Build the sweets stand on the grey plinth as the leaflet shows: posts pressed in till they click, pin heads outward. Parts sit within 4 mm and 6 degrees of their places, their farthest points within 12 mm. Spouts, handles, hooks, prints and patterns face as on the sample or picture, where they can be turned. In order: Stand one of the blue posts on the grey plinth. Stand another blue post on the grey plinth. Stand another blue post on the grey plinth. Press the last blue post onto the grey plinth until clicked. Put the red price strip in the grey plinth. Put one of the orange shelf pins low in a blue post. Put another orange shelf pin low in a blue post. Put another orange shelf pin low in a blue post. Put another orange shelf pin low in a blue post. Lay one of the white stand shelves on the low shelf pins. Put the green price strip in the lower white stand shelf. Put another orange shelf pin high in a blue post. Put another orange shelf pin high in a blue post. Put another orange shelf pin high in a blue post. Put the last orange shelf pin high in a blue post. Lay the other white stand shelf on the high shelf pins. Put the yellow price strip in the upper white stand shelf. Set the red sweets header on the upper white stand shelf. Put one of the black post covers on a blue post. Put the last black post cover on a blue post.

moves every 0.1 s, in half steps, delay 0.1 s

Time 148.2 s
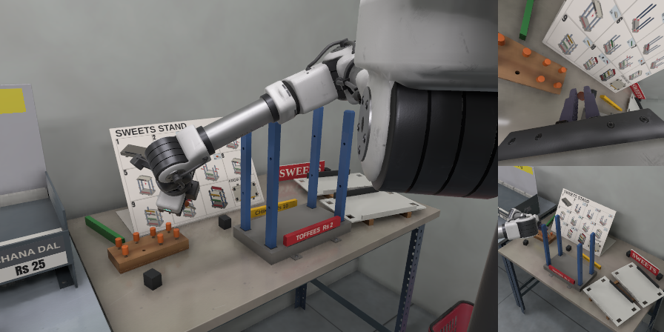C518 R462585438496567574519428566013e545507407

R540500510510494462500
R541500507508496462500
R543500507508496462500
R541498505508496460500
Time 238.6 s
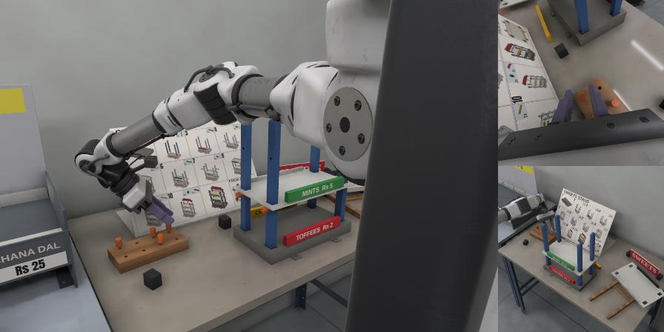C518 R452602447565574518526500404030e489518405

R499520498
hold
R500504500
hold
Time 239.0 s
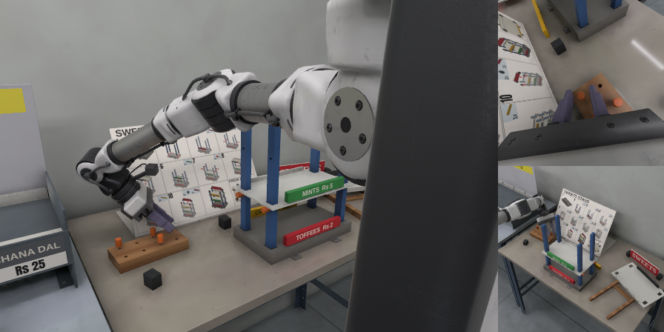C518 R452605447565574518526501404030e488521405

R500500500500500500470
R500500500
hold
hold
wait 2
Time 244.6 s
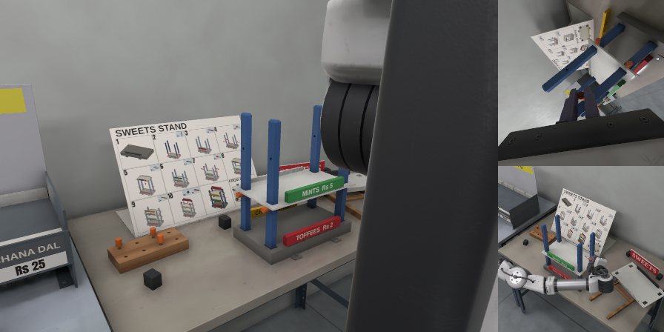C518 R574553475406534505529587459013e594535389

R493512490
R495504495
hold
hold
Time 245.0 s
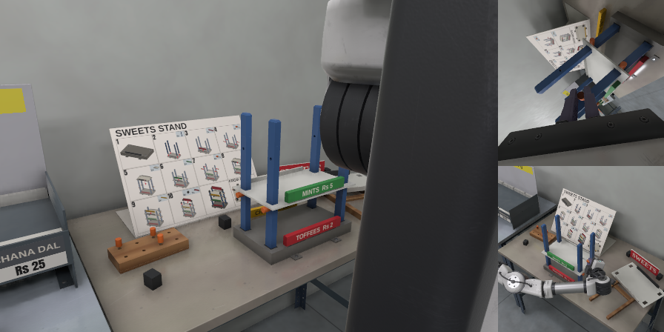C518 R573556473406534505529586459013e595539386

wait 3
R499500498
R496502495
R493502491498502501500
R493502491
R494500493
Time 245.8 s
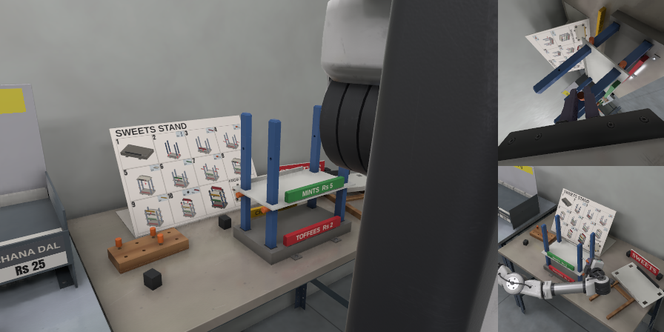C518 R572556472406534505529586459013e596540384

R492500494501500502500
R490500493
R492500492
R492500494
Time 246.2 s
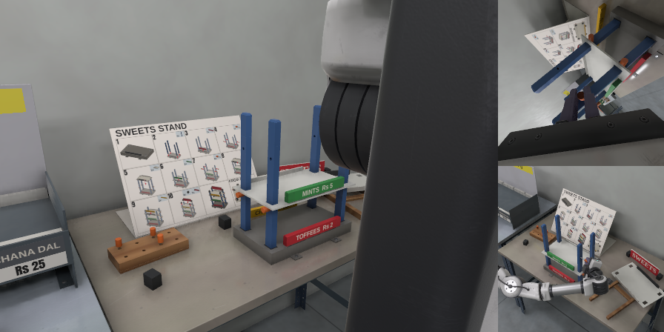C518 R570556471406533506528586458013e598543382

R492500494
R492500494
R492500494
R492500494
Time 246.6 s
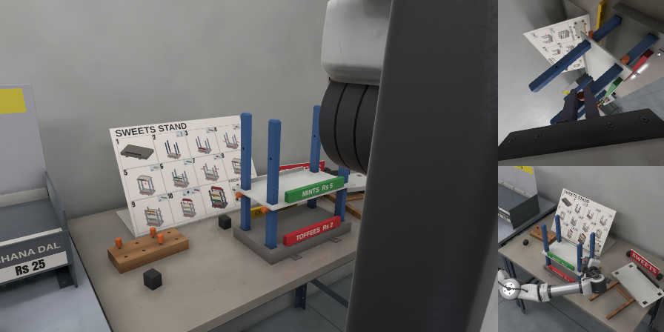C518 R569556470406533506528586458013e598544380

R490500493
R490500493
R492500494
R492500494
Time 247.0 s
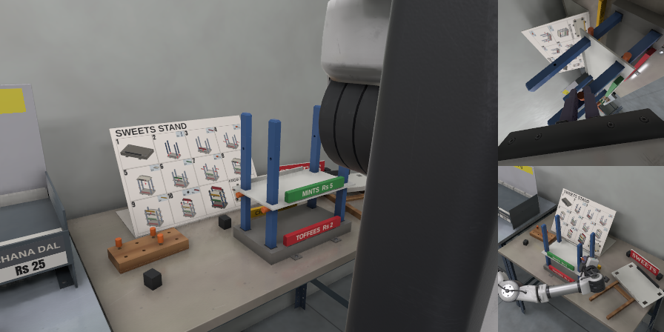C518 R567556468406533505528586458013e599546378

R492500494
R493500496
R497500497
hold
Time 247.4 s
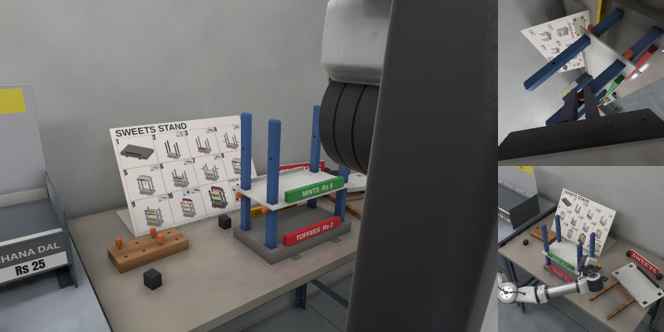C518 R566556467406533506528587458013e600548377

hold
R500500500500500500500
hold
hold
hold
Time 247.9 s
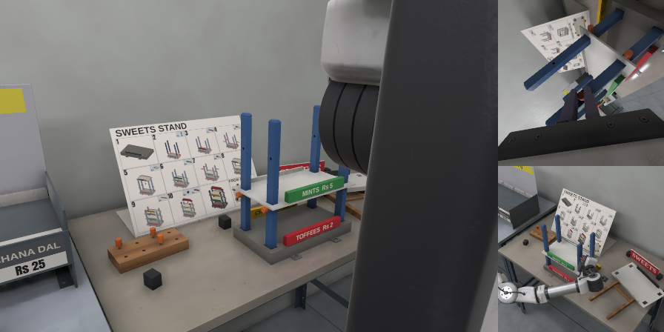C518 R566556467406533506528587458013e600548377

R500500500
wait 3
R500500500500500500518
hold
hold
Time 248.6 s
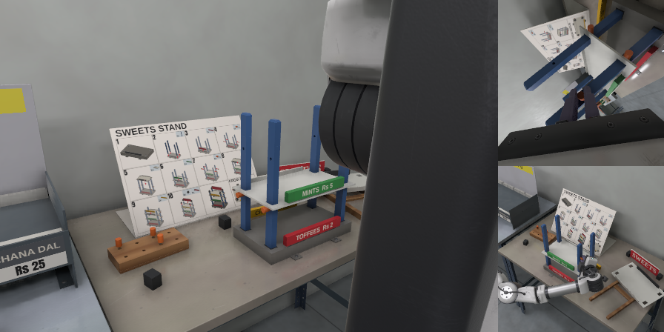C518 R566556467406533506528587458013e599548377

hold
R504498499
R520492497
R540482495
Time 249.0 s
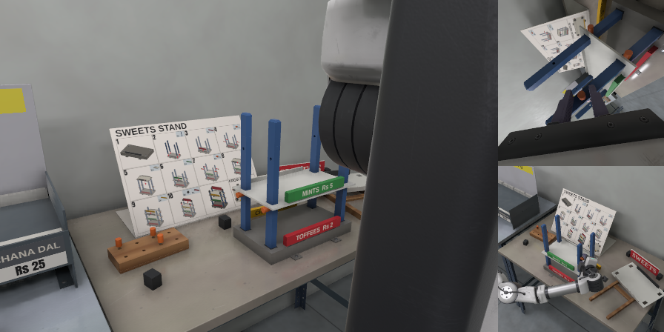C518 R566556467406533506528587458031e600547377

R560464492
R562446485
R539422475
R502408464501498498500
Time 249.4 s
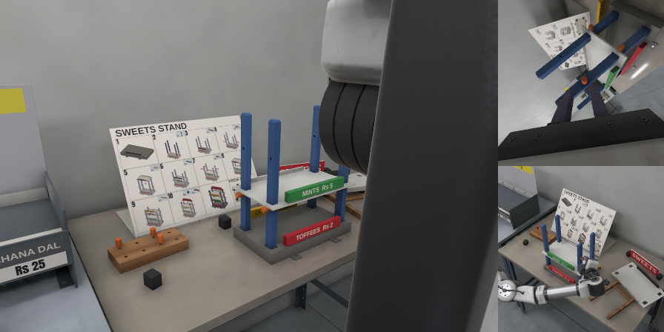C518 R577548465406533506528587458031e602542377

R463406458509498493500
R437416459516500491500
R421426464524500489500
R414434466529500486500
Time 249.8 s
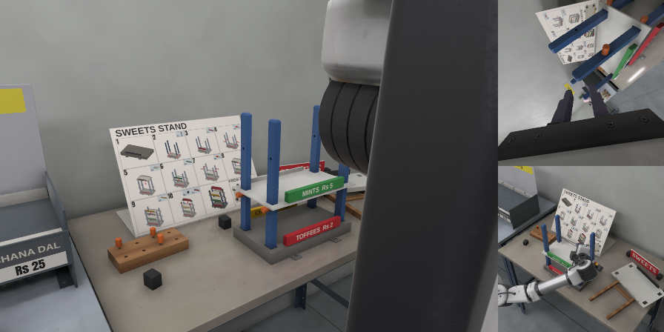C518 R569530457408537509532588465031e607539370

R407442470533498483500
R401450472534496480500
R395458475534496480500
R394466476532496481500
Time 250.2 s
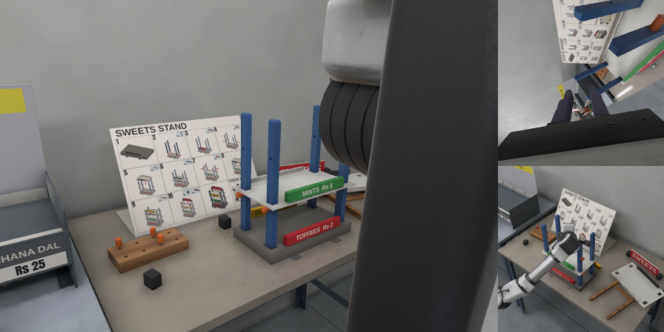C518 R550518451413547517545588486031e610539366

R392476478530494481500
R388486479530492479500
R385498482530492479500
R386508486530492479500
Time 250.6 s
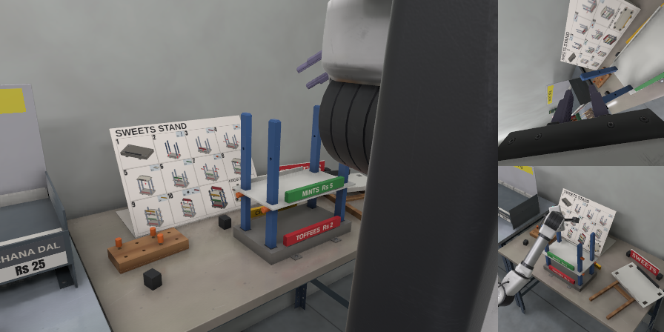C518 R527514447420555524558581506031e609535369

R389518487530492479500
R389528487530490479500
R390536487529490477500
R392542486527490478500
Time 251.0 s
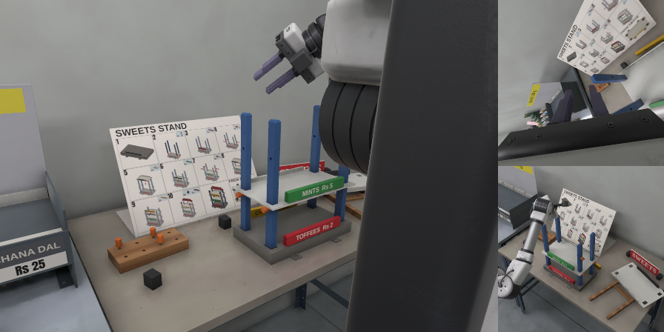C518 R504518445427561531568568526031e606531376

R396548485525488478500
R400554484525488478500
R401558482525488477500
R405562479525486477500
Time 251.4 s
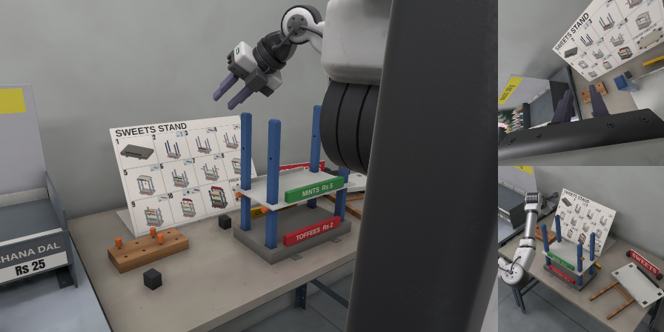C518 R483528443435566537575550542031e598525387

R409568478523486477500
R414574476523486477500
R421580476523484477500
R430588478522484475500
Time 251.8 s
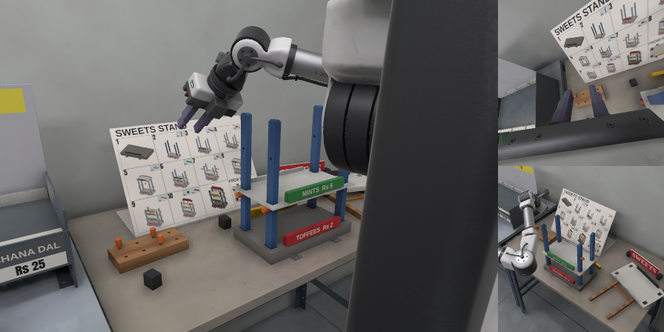C518 R465542438443570542577529556031e586521398

R440596479520484476500
R449604481519484478500
R458608485516486481500
R466612489512490484500
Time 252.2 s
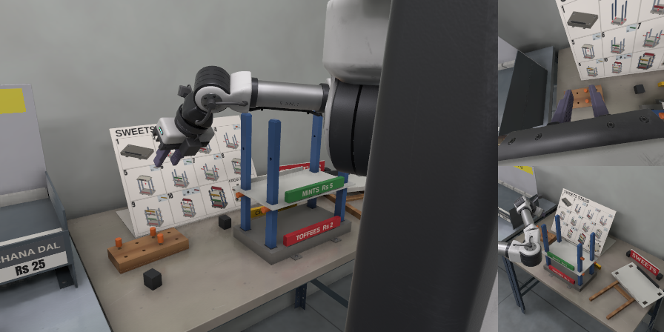C518 R452562434449573546573508568031e573523406

R476614490507494490500
R483612492
R491598496
R495578497e492542492
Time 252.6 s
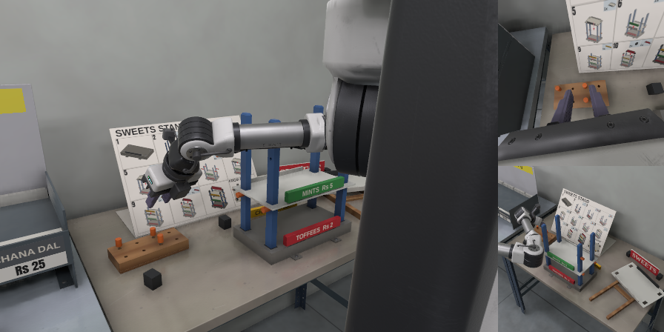C518 R448585433452574547571500571031e566533408

R498556499
R499536498
R499520498
hold
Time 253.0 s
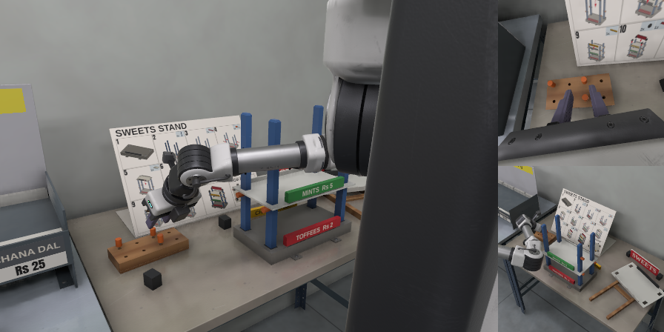C518 R447596432452574547571500571031e564541406

hold
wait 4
R501516504
R502530508501500498500
R502540508
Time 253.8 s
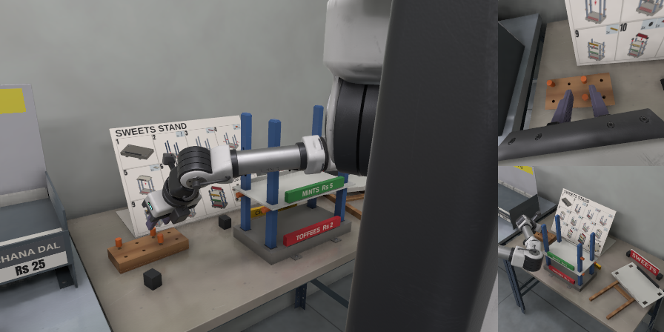C518 R447597432452574547571500571031e564542406

R501538502
R500530500
R500520500
hold
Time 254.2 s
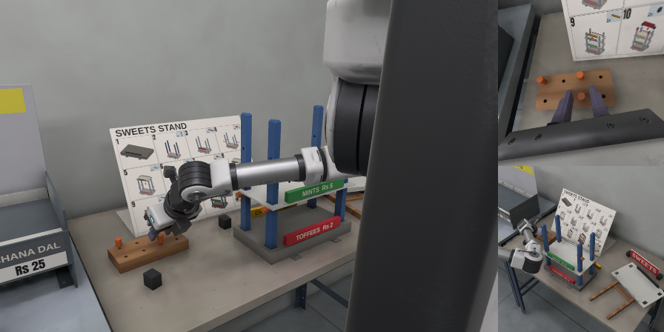C518 R447604433453574547571499571031e564546405

hold
hold
R500500500500500500469
hold
hold
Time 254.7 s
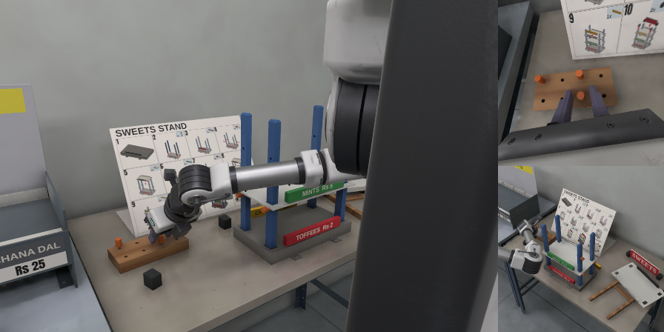C518 R447606433453575547571499571031e564546405

hold
hold
hold
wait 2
R500490500
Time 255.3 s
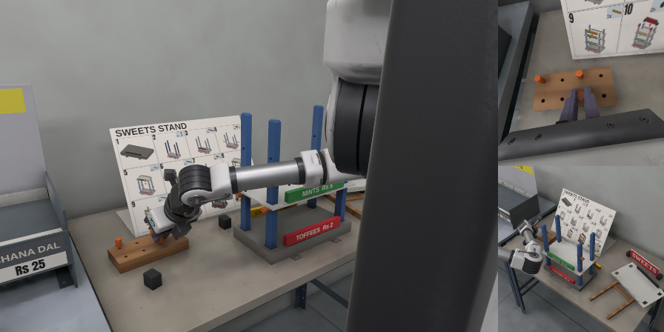C518 R447606433453575547571499571013e564546405

R500480500
R502468499e502478508
R504462499e505472509
R515454494504498493500e508456512
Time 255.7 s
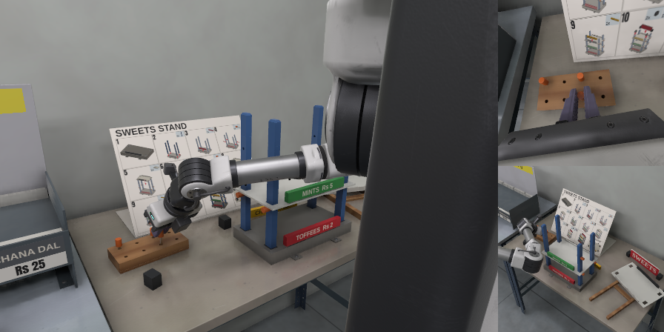C518 R448601433453575547571499571013e564544405

R526450489508494485500e508446512
R534456486511488474500
R534468488512486468500
R534474488513486463500
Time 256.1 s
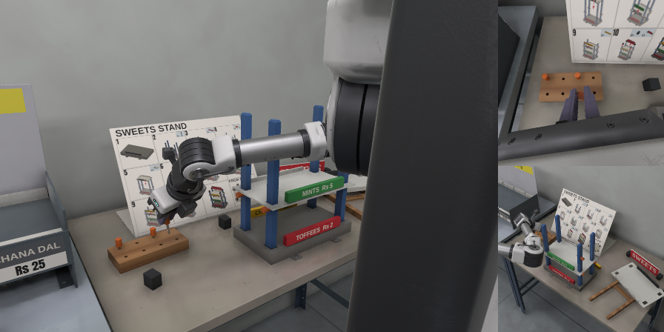C518 R453592431460577549566487574013e565534408

R534476488513484463500
R534476488511484464500
R534476488509484464500
R532476489508484462500
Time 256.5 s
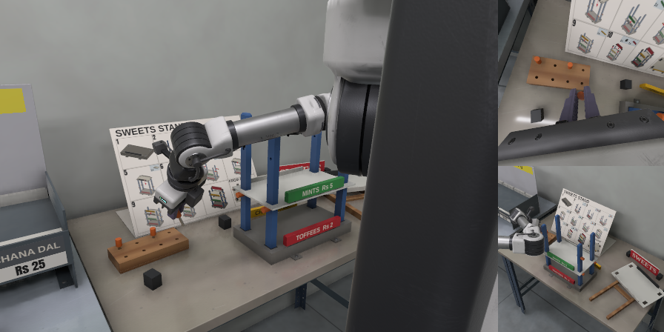C518 R460587429475581552551466579013e562520411

R532476487508482462500
R534476488506484463500
R536478488504484462500
R536478488502484462500
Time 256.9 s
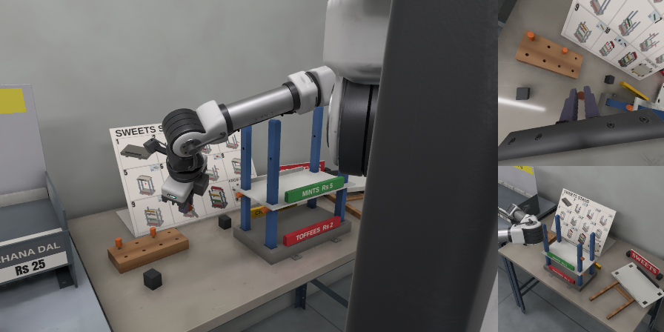C518 R466582426490584554531451582013e557508413

R536478488502482462500
R536478488500484463500
R536478488497484461500
R536480488497484461500
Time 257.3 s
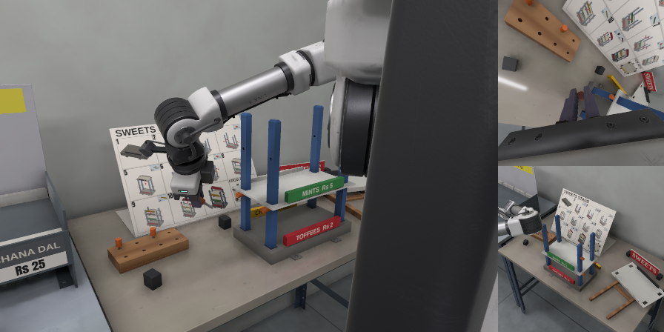C518 R474577423506584554507446584013e552497412

R539480489496484462500
R541482491494484462500
R541482491494484462500
R541482491492484463500
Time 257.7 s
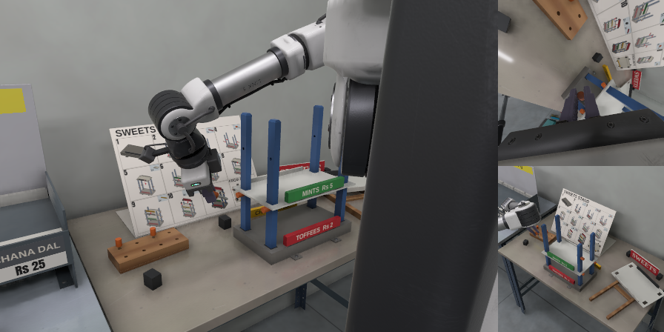C518 R481573421522582552483450585013e549489411

R540482493492486463500
R538480496489486461500
R537476498487486462500
R535472499485486463500
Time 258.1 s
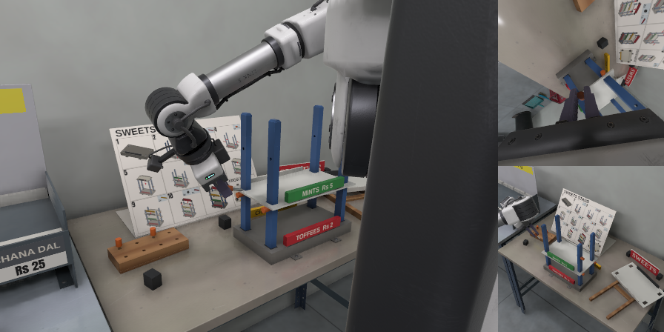C518 R489570420537578550462464585013e545483410

R533470499486488464500
R531468500486488464500
R530466502484490465500
R528466505485490469500
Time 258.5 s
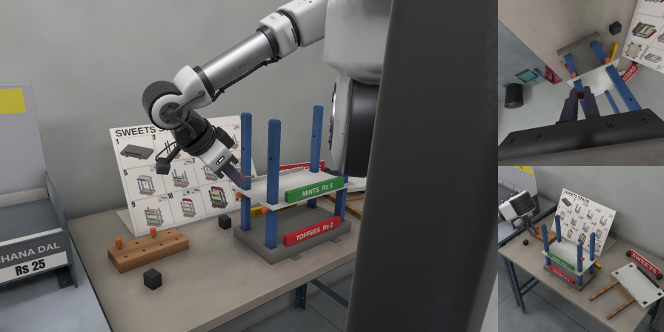C518 R496563419552572546448484584013e543478408

R528470505487492475500
R527476507491496484500
R524484510496498493500
R517490508
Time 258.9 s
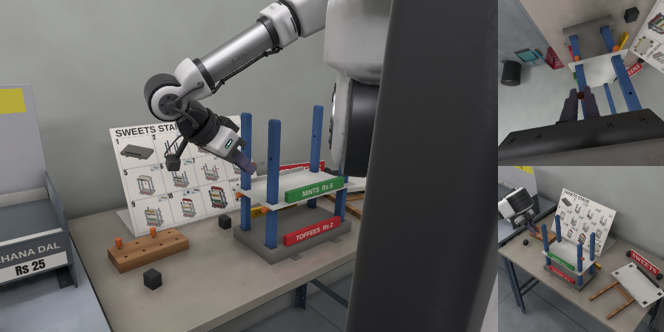C518 R501558420561567543443500582013e543474406

R509496504
hold
hold
hold
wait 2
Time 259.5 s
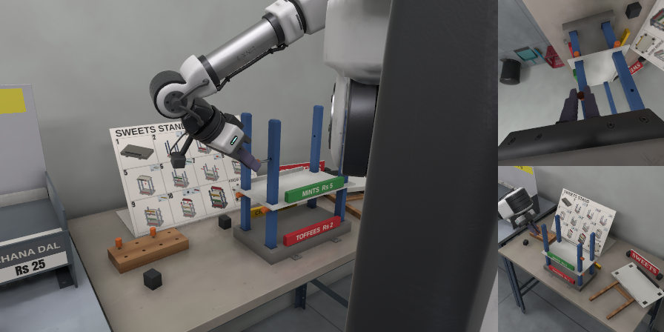C518 R503557421560567543442500582013e545473405

R501500504499500498500
R504500507
R507500509
R508500508
R508500508
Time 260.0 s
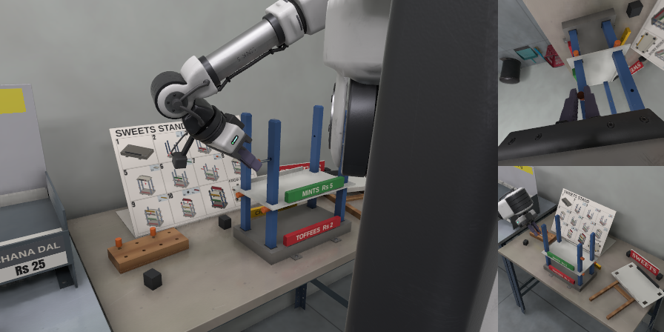C518 R504557422561567543442501582013e546473405

R508500508
R508500508
R510500507
R510500507e510508499
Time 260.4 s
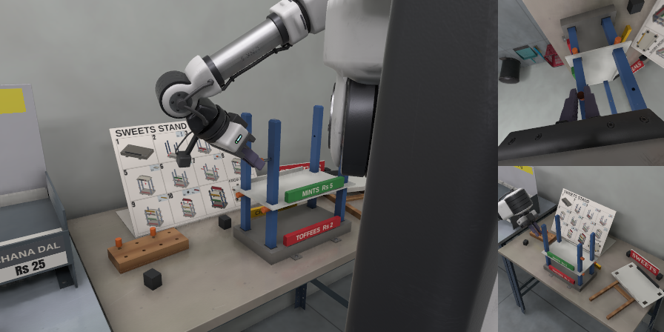C518 R506557424561567543442500582013e547472404

R508500508e516514504
R508500506e516520506
R510500506e518520505
R510502507e518518503
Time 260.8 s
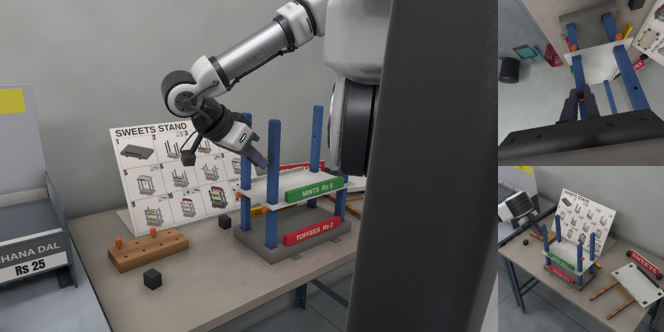C518 R508557425561567543443500582013e550474405

R510500507
R510500507
R510500507
hold
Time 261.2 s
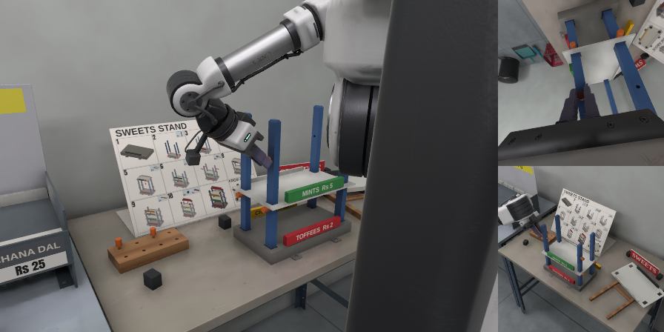C518 R510557427561567543442500582013e554476405

R502500501
hold
hold
R502500501501500498517
hold
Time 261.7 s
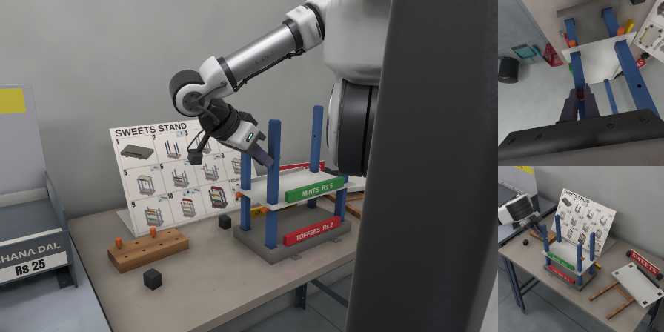C518 R510557427561567543442500582013e554476404

hold
hold
hold
hold
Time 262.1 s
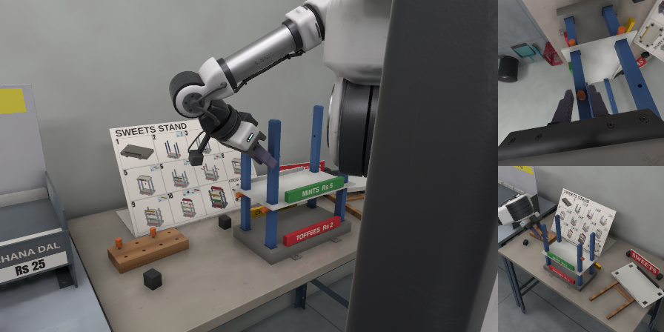C518 R511557427562566543442500582030e554476404

R493494496
R480480487
R458486485501504504500
R433510492502512508500
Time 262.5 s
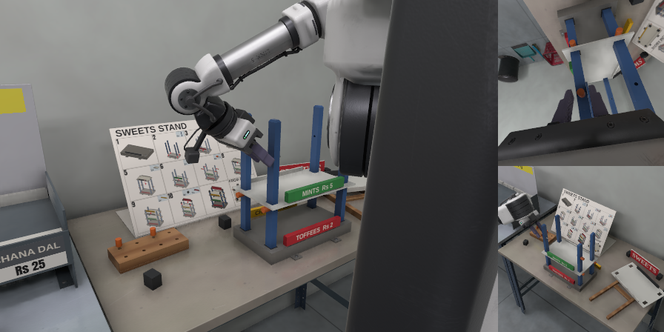C518 R508554426562566543442500582030e553475404

R419534500504520513500
R418542502505528517500
R421540501505532519500
R423536499505534519500
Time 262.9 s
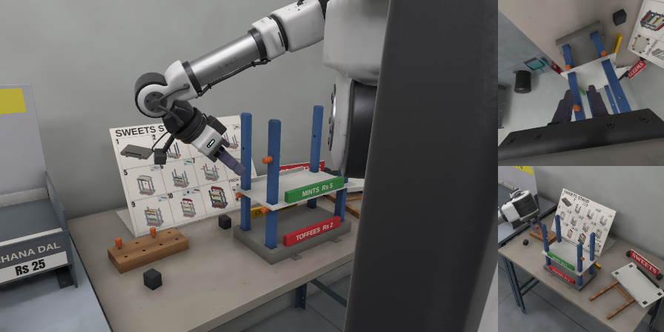C518 R492561426561571535456493590030e540482410

R424532494505536519500e437534511
R423526490503536520500e438514503
R422524489503536518500e438516501
R423526490502536516500e440528502
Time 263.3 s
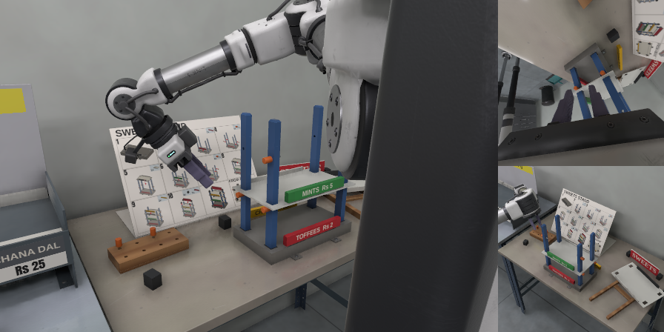C518 R477567424559578522482486597030e528489412

R426532494500538515500e442528500
R429536497500538515500e440518494
R432536500499538513500e442522493
R432536500497538513500
